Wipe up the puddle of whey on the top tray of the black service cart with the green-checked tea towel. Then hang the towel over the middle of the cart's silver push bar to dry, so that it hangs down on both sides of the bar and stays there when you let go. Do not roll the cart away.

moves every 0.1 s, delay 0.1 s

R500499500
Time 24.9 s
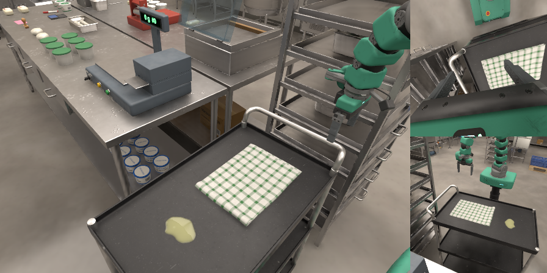C539 R600624409500600499424500435110e607520361

R494501498
R485504494501500501493
R472508490503499502500
R461512488504499503494
R454514486504499504500
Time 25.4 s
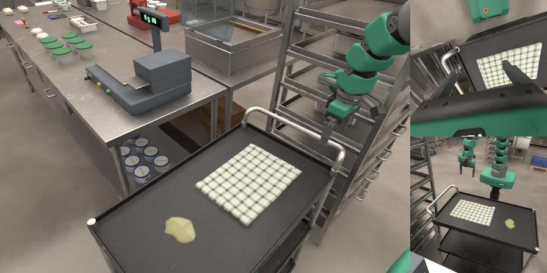C539 R592627406498600502425500434097e603521359

R451515485504499505495
R450515483504499505500
R450515484504499504495
R449516483504499504500
R449516483504499505494
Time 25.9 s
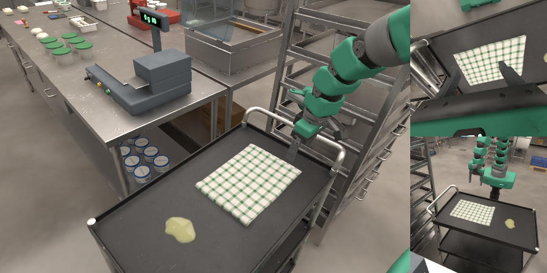C539 R566635398492599509426500433087e588525353

R450515483504498505500
R450515484504498505495
R449516484504499505500
R450516485504499505496
R452519486504499505500
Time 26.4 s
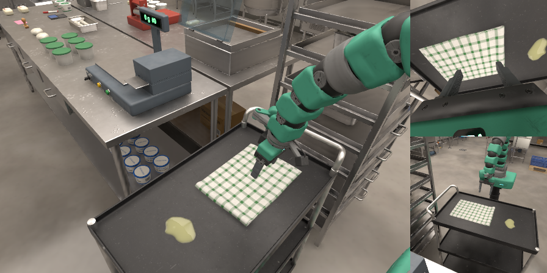C539 R539645390485598516427500431072e571532347

R456523489504499505500
R461528493503499504500
R467531496502499503500
R477530500
R488524502501500502497
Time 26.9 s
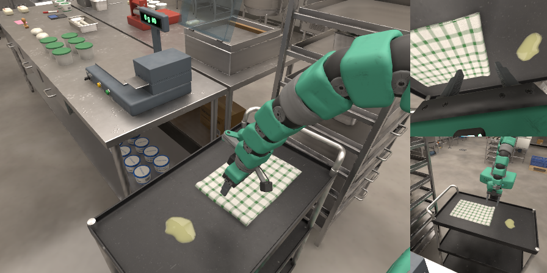C539 R518660386480596521429501430072e553544345

R495515502501500502497
hold
hold
R501498500
hold
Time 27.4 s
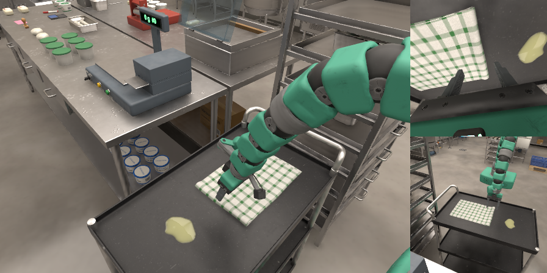C539 R516665386479595521429500430069e550549348

hold
hold
hold
hold
hold
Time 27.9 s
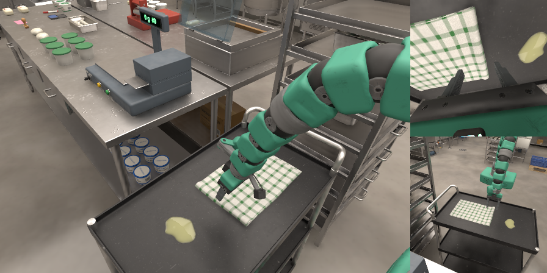C539 R516665386479595521429500430069e550549349

R501498499
hold
R500498500
hold
R500501500
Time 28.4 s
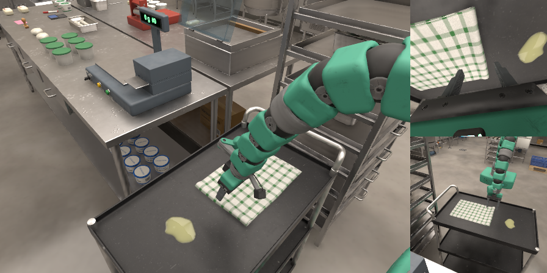C539 R516665386479595521429500430069e550549349

R499509500
R497518501
R495526502
R495529502
R495524503
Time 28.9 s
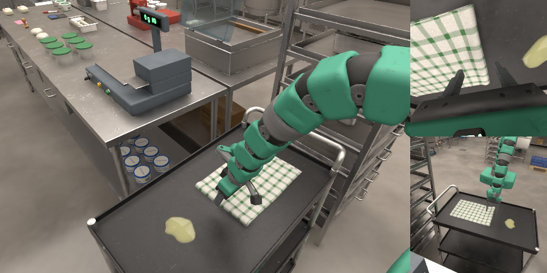C539 R515674387479596521429500430069e547555352

R496515502
R498507501
hold
hold
hold
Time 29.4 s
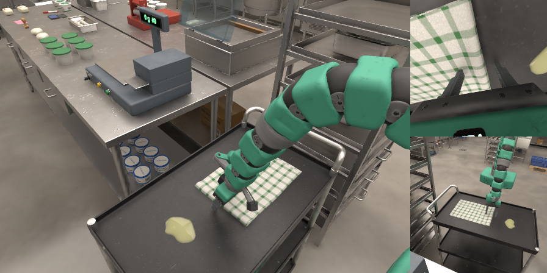C539 R513680388479595521429500430069e544562355

R500500500
R500501500
hold
hold
R501500500500500500489
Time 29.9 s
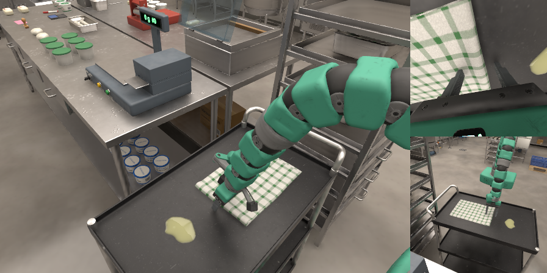C539 R513680388479595522429500430069e544562355

R502499501500500500478
R503499503
R504499504500500500474
R505500504
R506500505500500500490
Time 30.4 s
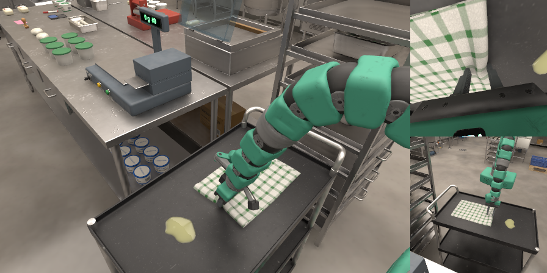C539 R515680389479595522429501430035e544562356

R506499505500500500490
R505499505500500500490
R505500505500500500490
R505500505500500500492
R506499505500500500492
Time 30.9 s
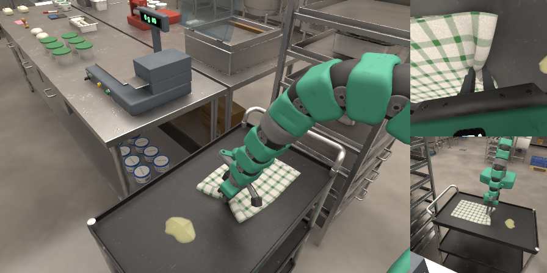C539 R517680392479595521429500430011e547562359

R506500505500500500495
R504500503500500500495
hold
hold
hold
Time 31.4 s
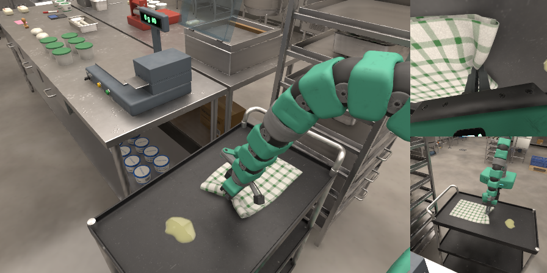C539 R519680393479595521429500430004e549561361

R493496492
R485494485
R478495481
R476497480
R473498478500500501500
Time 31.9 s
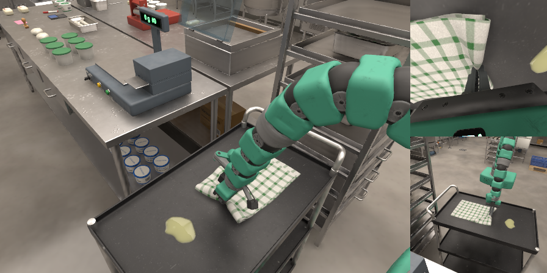C539 R512679388479595522429501430004e544561355

R471498477
R469499476500500501500
R469499476
R469498476
R467497475501500501500
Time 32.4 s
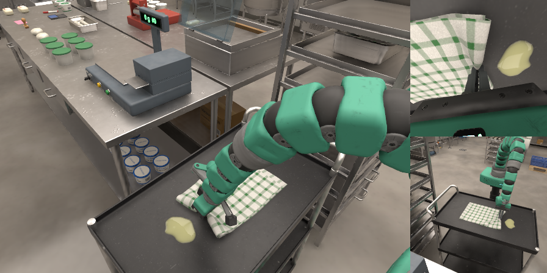C539 R496679375479595522429501430004e532563340

R467497472
R469498471500500502500
R471498472e489510470
R471498471
R472499471
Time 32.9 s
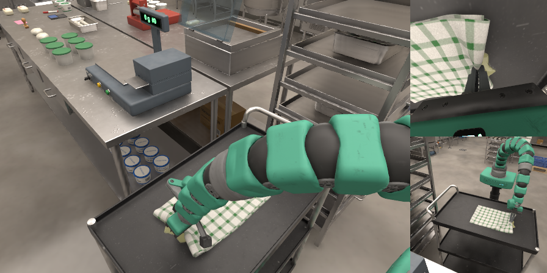C539 R480679361478595523428501430004e524568323

R470499477
R467499498
R464498519e486511537
R474498520e487505534
R490499504e494499511
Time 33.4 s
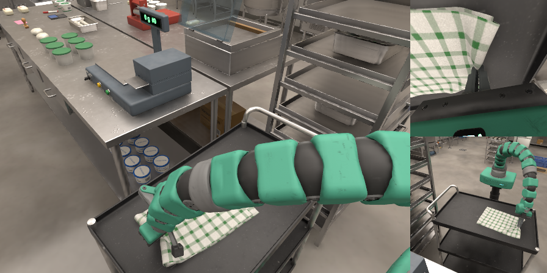C539 R463679358478595524428501430004e519575321

R510497483
R525498467
R532498459
R531499460
R518498473
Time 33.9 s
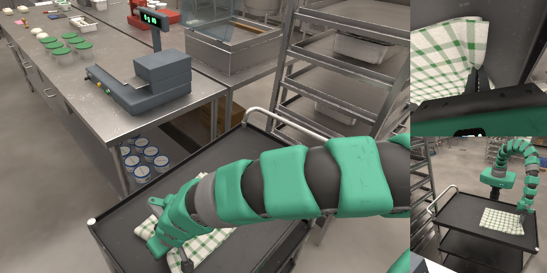C539 R472679345476594522429499430004e520571312

R502498490
R482499512
R468499527
R461500533
R462498532e487515547
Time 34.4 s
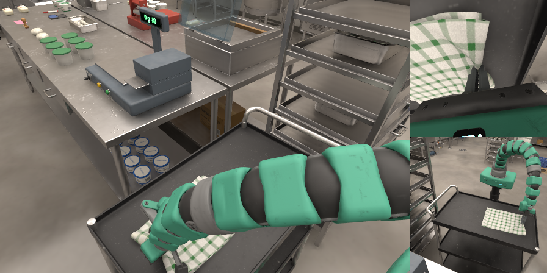C539 R466679347479595524428501430004e519572310

R473498521
R488499505
R508498483
R524499467
R531497459
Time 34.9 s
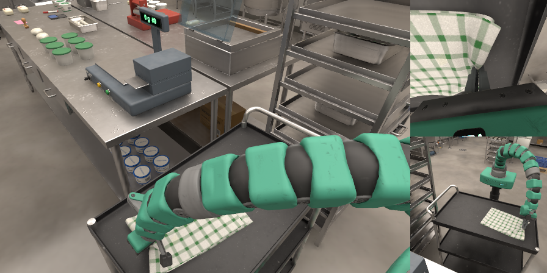C539 R459679349477595522429499430004e516576320

R531497459
R520499471
R504498488
R485500509
R469500524
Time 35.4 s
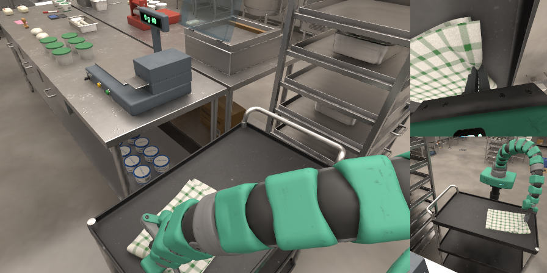C539 R468679336477595523428500430004e520571302

R460499533
R459498533
R472498522
R488499506
R508497483
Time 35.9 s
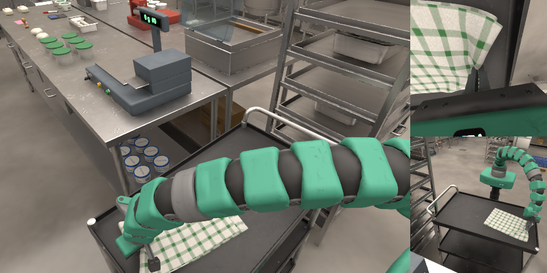C539 R451679349478595523428501430004e514580322

R522498469
R519497475
hold
hold
hold
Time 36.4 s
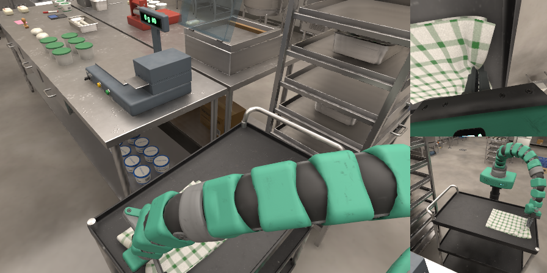C539 R458679340477595523428499430004e517576311

hold
R500487499
R501474499
R501460499
R501452500
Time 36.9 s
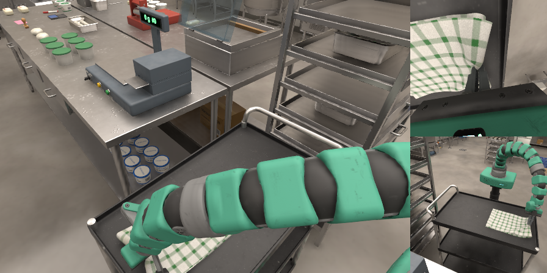C539 R458672339477595523429499430004e518573310

R502444501
R504443502
R508444507
R513445512
R518450517
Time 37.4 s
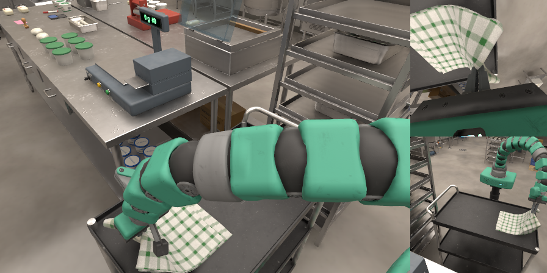C539 R460644342476594523429499430004e525554308

R523453522
R529458527
R532462530
R535468534
R537474536500501498500
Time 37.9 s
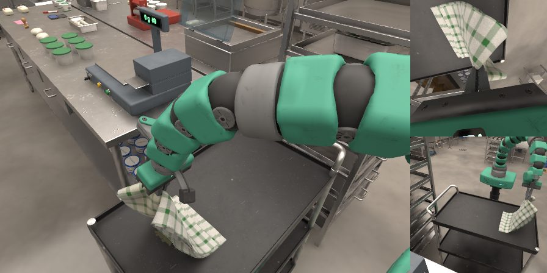C539 R474622355476595522429499430004e537536312

R538476537
R538476537
R539478537
R539480538
R540480538
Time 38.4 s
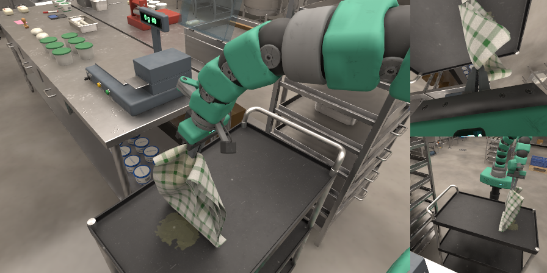C539 R493611374477595522428499430004e551525323

R541482538500500498500
R541485538
R541487538501500499500
R542489538
R543491538
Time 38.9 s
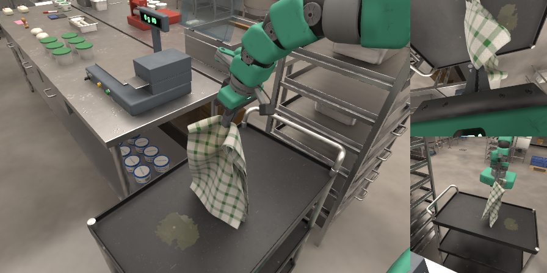C539 R514603394478595522429499430004e566518336

R543494539501501499500
R544496539502501498500
R544498538
R544499538502500499500
R544500538
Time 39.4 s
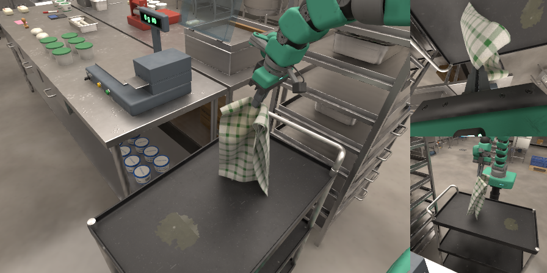C539 R537601414479595523428501430004e581516350

R543500538
R543500538502500499500
R544500538
R544501537
R544501538502501499500
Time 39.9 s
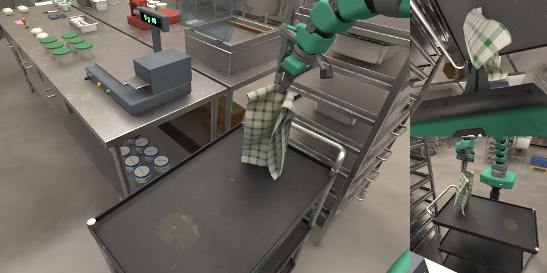C539 R559602434479595525429503430004e596518364

R543500538
R543499538502500499500
R542500537502500499500
R540497535503501498500
R539494534503501497500
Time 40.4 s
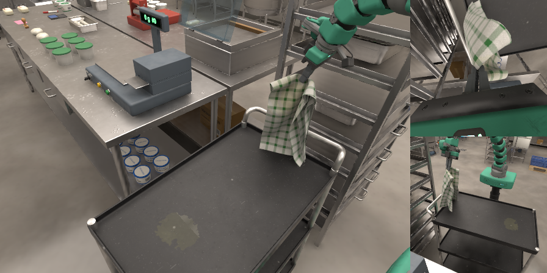C539 R581602454480594527429505430004e610523379

R535494533503500497500
R534493532504500497500
R532491529504500497500
R525492524504500497500
R518495518
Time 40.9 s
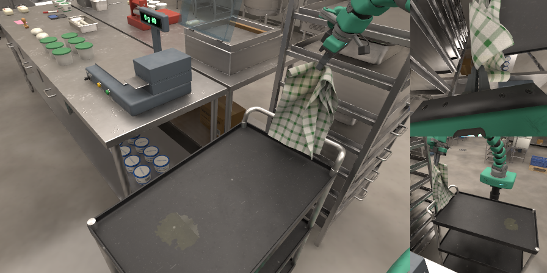C539 R599599470484594531429511430004e617528389

R510495508502501499500
hold
hold
hold
hold
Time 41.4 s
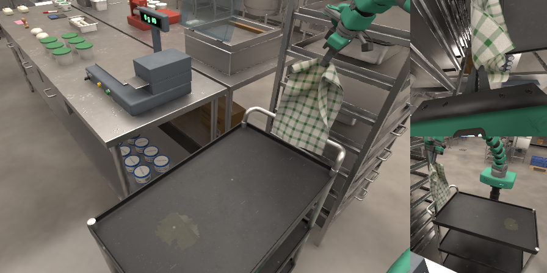C539 R602598474486593533429514431004e618530392

hold
hold
hold
hold
hold
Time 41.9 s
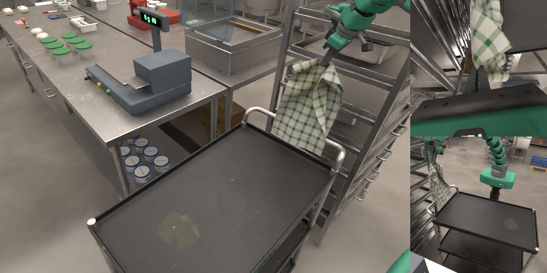C539 R602598474486593533429514431004e618530392

hold
hold
hold
hold
hold
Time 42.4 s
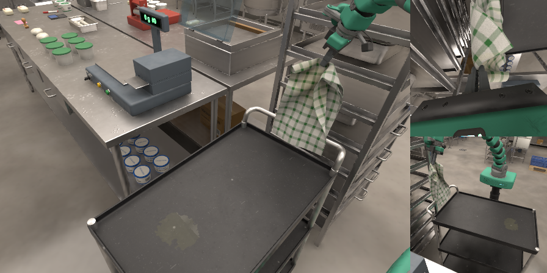C539 R602598474486593533429514431004e618530392

hold
hold
hold
hold
hold
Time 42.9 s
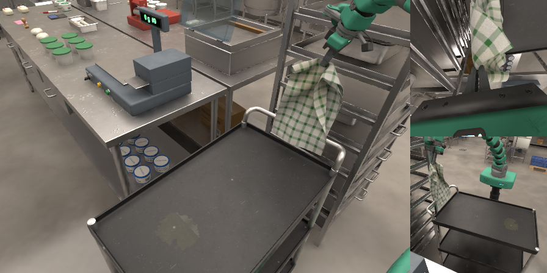C539 R602598474486593533429514431004e618530392

R494503493
R487509486
R482514481
R481516482500500501500
R483524483498500501500
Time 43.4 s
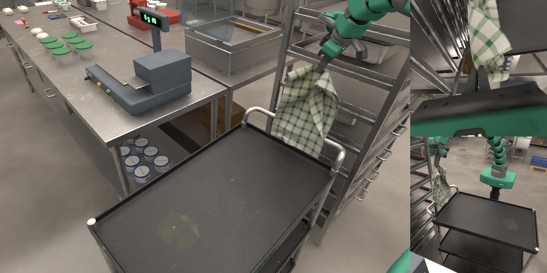C539 R597604468486593533429514431004e617528388

R487528487
R491532491499499501500
R494532493499499502500
R495534494498500502500
R496532496
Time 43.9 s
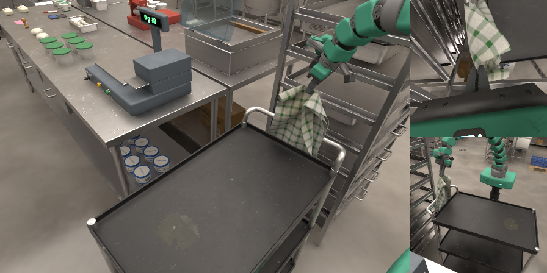C539 R591621463484594531429511431004e615532388

R502533500499500502500
R510529508498500502500
R519520518498500502500
R525512524499500502500
R529508526500500502500
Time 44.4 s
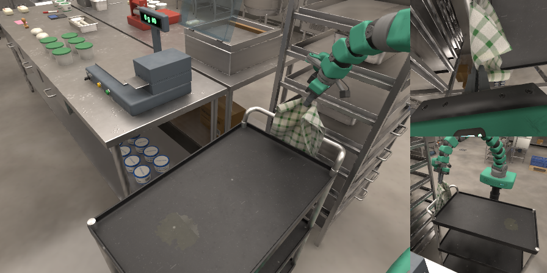C539 R595636467481594527429506430004e618543395

R528511526499500501500
R525517524
R522524522500500500500
R517529516
R513534511
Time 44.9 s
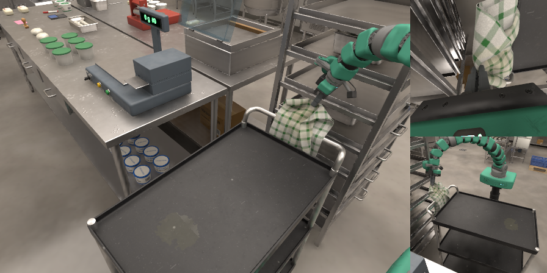C539 R608645480479594525429503430004e625556406

R506534506
R502532502
R499530498
R497527497
R495523495
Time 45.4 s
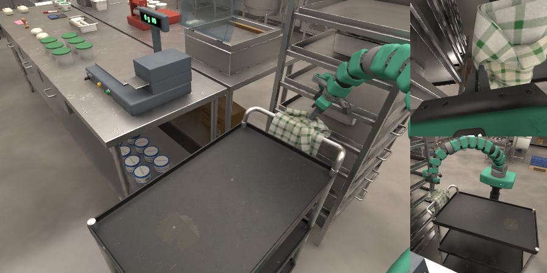C539 R610663482479594526429503430004e625569412

R495519495
R498510498
hold
hold
hold
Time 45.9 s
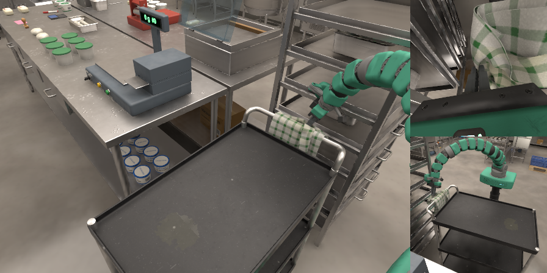C539 R609670480479594526429504430004e624574413

hold
hold
hold
hold
hold
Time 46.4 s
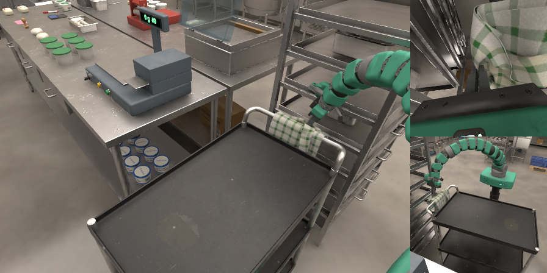C539 R609670480479594526429504430004e624573413

hold
R500499499500500500540
R500499499500500500540
R501498500500500500540
R501498500
